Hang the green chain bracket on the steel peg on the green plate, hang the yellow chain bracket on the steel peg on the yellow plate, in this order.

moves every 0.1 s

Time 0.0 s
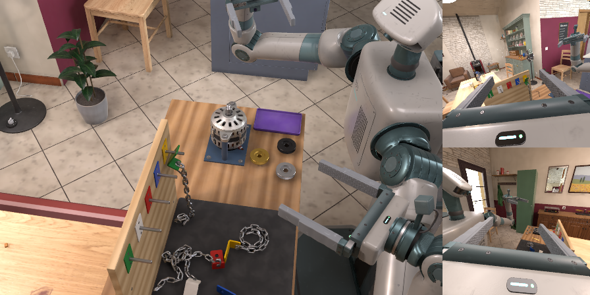C547 R527669512519507402402513482128e523744604 L535673388422507562562503578128e583751330

R501499501 L501499501
B497502499
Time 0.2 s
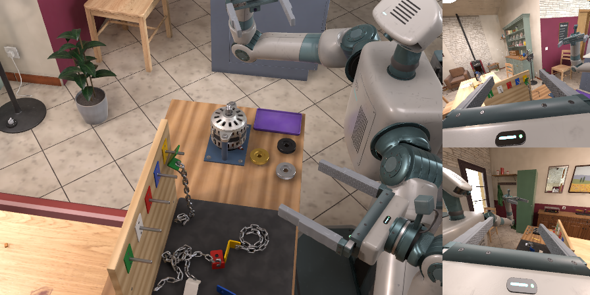C547 R527669512519507402402513482128e523744604 L535673388422507562562503578128e583751330

B490506496
B481512491
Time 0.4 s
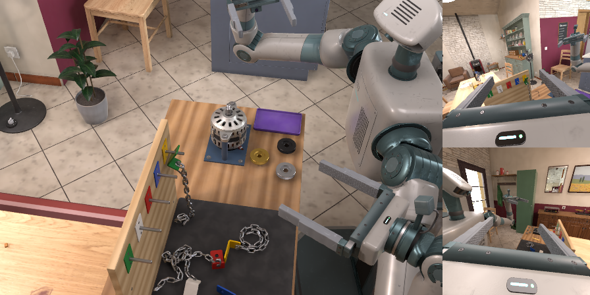C547 R529669512518507402402513483128e525744603 L536673388422507563563502578128e584751329

B472518487
R506498498 B463523484
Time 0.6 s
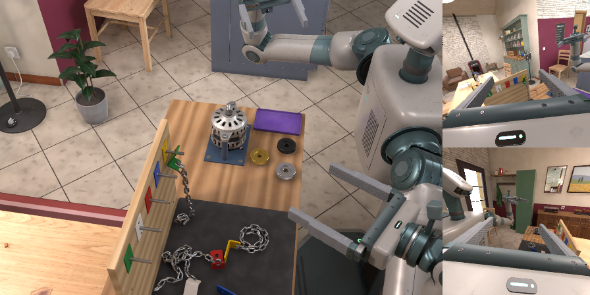C547 R535669511516507402402513485128e533744602 L540673386423507564564503577128e587751327

B456527482
B451531479
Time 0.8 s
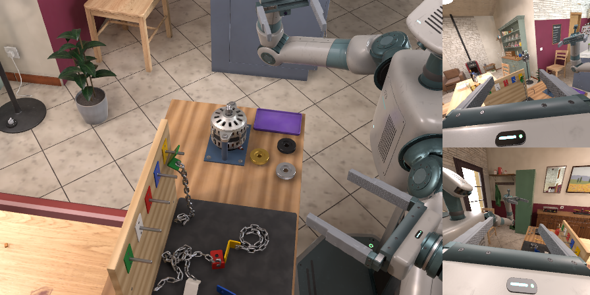C547 R549669506513507401402513488128e546744598 L550673381426507566567503574128e592751322

B447534477
B445535476
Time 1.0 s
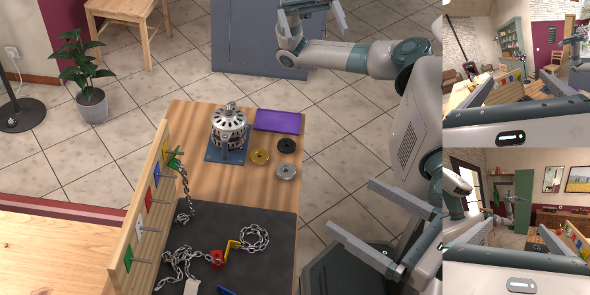C547 R559669503510507401401513491128e562744594 L556673378427507568569503573128e598751316

B445535475
B446534476
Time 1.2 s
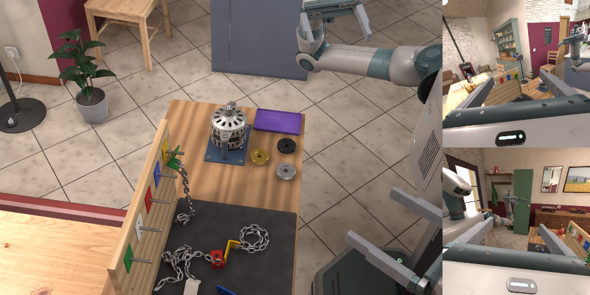C547 R575669496505507400401513496128e579744589 L566673372431507572572503569128e604751310

B449532478
B454529480
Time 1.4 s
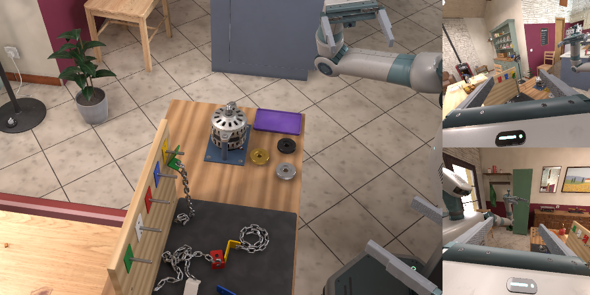C547 R584669492503507400401513498128e594744583 L572673368433507574574503567128e610751304

B460526482
B467521485
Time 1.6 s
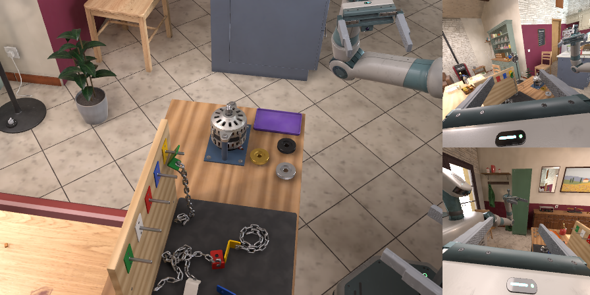C547 R595669486499507400401513502128e606744578 L579673363435507576576503565128e614751299

R500500502 B476515489
B486509494
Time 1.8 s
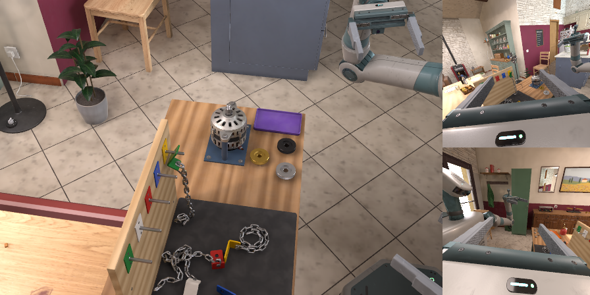C547 R599669484498507400401513503128e614744575 L582673361436507577577502564128e616751295

B494503498
hold
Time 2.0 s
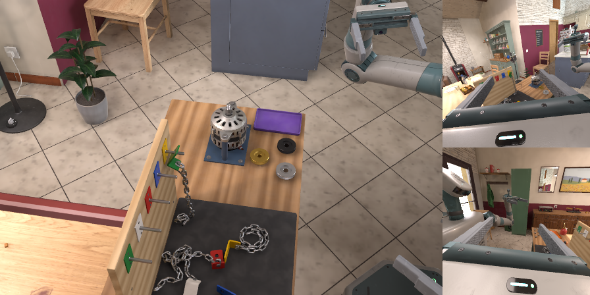C547 R601669484498507400401513503128e616744574 L583673360436507577577503564128e617751294

L501499502
hold
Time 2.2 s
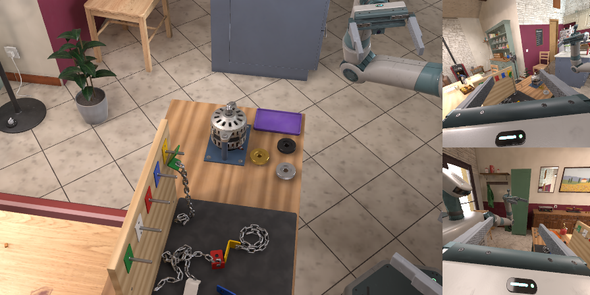C547 R600669485498507400401513503128e615744575 L582673361436507577577503564128e617751295

hold
R503499499 L495501503502500498500
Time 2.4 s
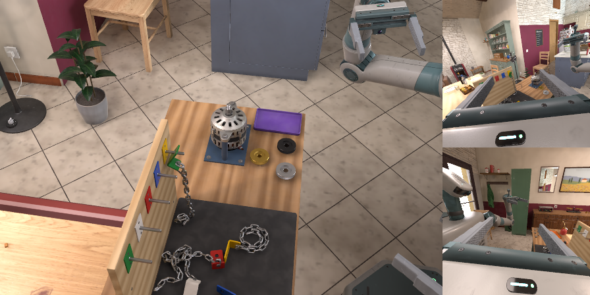C547 R601669484498507400401513503128e615744575 L583673361436507577577502564128e617751295

L483504509504499495493
L467509517507499490500
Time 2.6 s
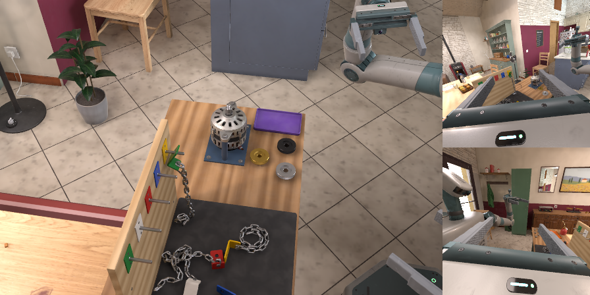C547 R601669484498507400401513503128e615744575 L580673362436507577577500564126e617751295

L454512523509498486490
L446515527511498483500
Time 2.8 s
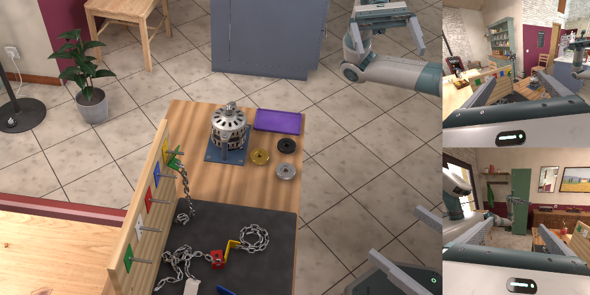C547 R600669484498507400401513503128e615744575 L573675365436508577576491564116e617752296

L443517530511497482496
L443519532510497481500
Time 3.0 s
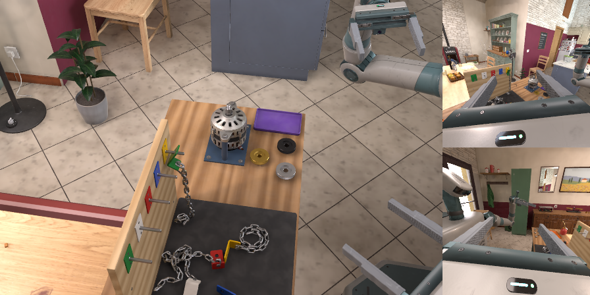C547 R600669484498507400401513503128e615744575 L561679371437510577573476564112e617752296

L443521535508497482495
R502499501 L445522538506497483500
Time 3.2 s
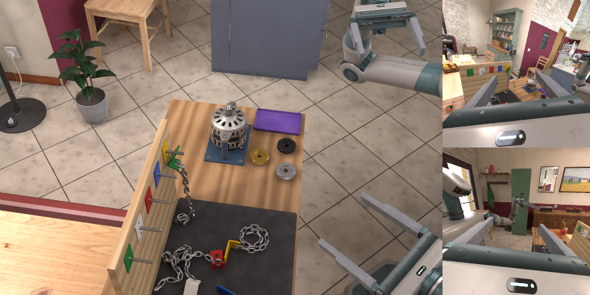C547 R600669484498507400401513503128e615744575 L554682375437513576570468563107e616750295

L446522540504497483496e478475500
L449523542502496484500e469474506
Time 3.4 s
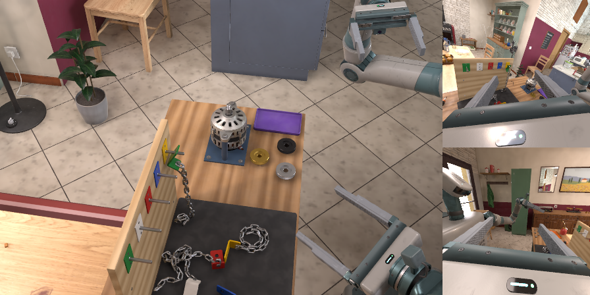C547 R600669484498507400401513503128e615744575 L542686384438519576564457563103e613746295

L450524543500496484495e459477516
L452524545498496485500e451483526
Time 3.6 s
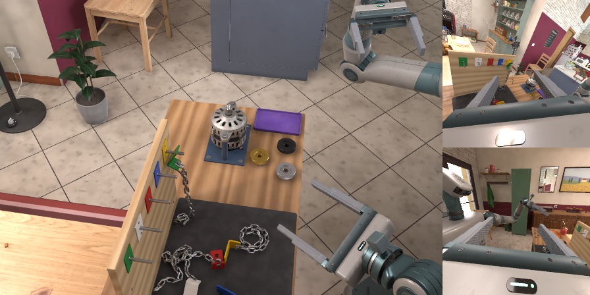C547 R600669484498507400401513503128e615744575 L533691391438525575559451565098e607741296

L454524547496496486495
L456524549495496488500
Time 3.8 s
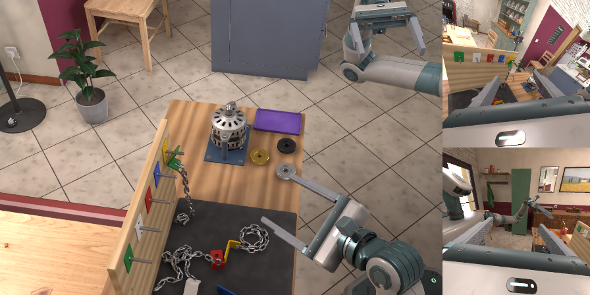C547 R600669484498507400401513503128e615744575 L525695398439531573553448567093e598739301

L457525550493495489496
L459525551491494490500
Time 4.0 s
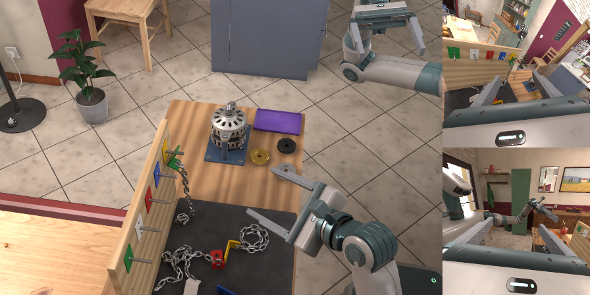C547 R600669484498507400401513503128e615744575 L520698404440536571550447569089e589738309

L460525552490494491495
L461525552488493492500
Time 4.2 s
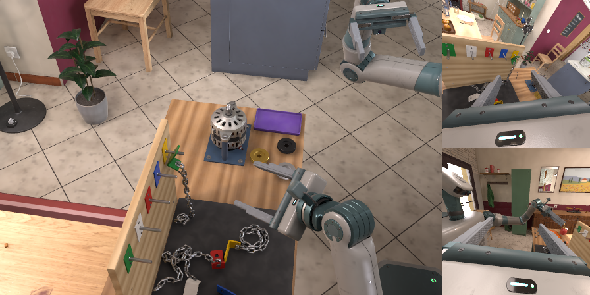C547 R600669484498507400401513503128e615744575 L511704415440545566543449574084e580736318

L462525552487493494495
L463524552485492496500
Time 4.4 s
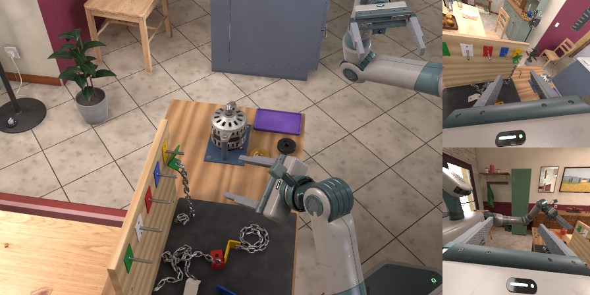C547 R600669484498507400401513503128e615744575 L504709424439552560538453580079e573734327

L463524552483491498494
L463523551481490501500
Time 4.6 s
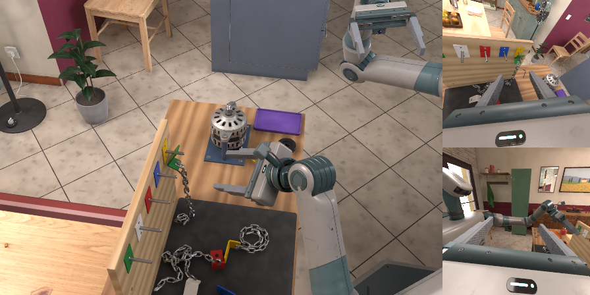C547 R600669484498507400401513503128e615744575 L498713432438559551534461586073e566732338

L462521550480489504495
L463518547480489507500
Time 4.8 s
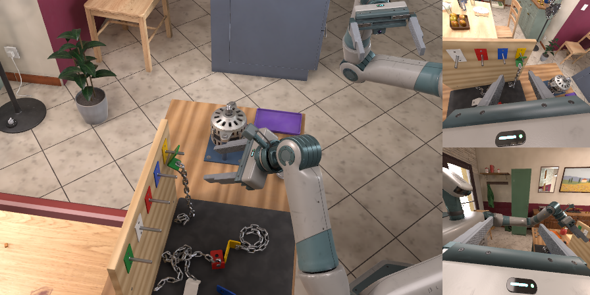C547 R600669485498507400401513503128e615744575 L491717441434563541529472591068e561728349

L465515544480489509497
L469512538481490510500
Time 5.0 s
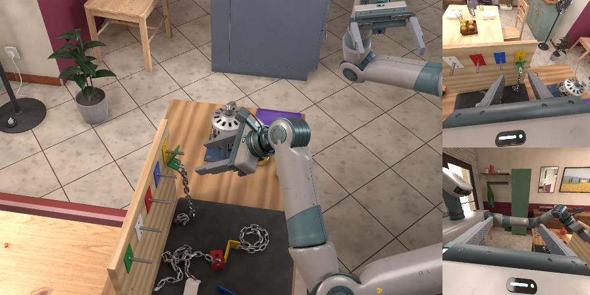C547 R600669485498507400401513503128e615744575 L487719446430564532526480595065e557725359

L473509533483491510500
L480506524487493508500
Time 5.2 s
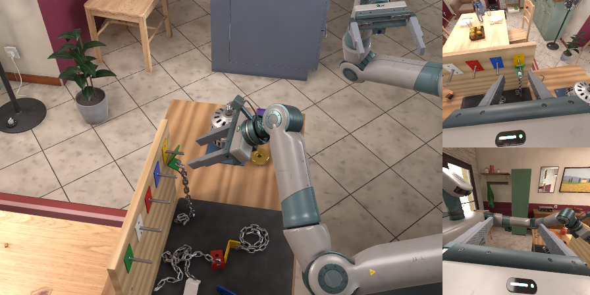C547 R600669485498507400401513503128e615744575 L482722452425563522521492597065e555723368

L486502516491495506500
L492500508495497504500
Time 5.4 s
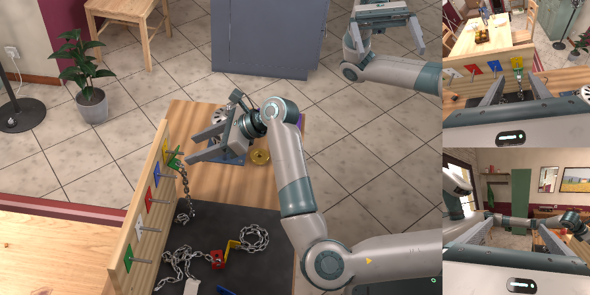C547 R600669485498507400401513503128e615744575 L478723456422561514518500598065e554721374

hold
hold
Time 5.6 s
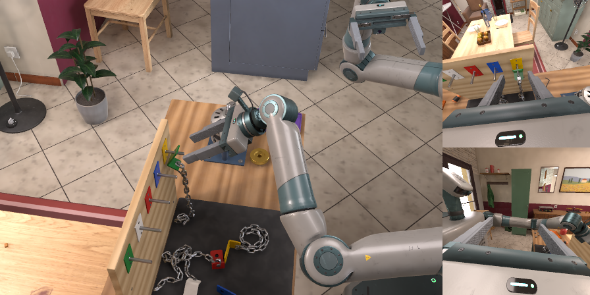C547 R600669485498507400401513503128e615744575 L478723457421560513517501599065e554720376

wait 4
L502499499
hold
hold
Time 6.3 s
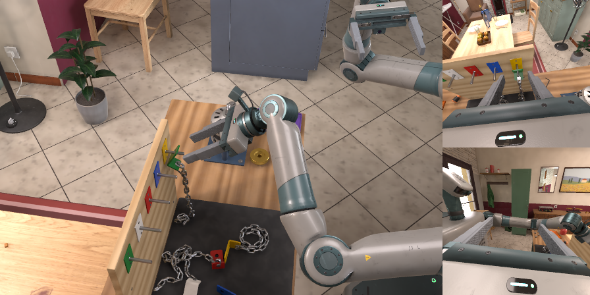C547 R600669485498507400401513503128e616744575 L478723457421560513517501599065e554721376

hold
L495503501
L489508503
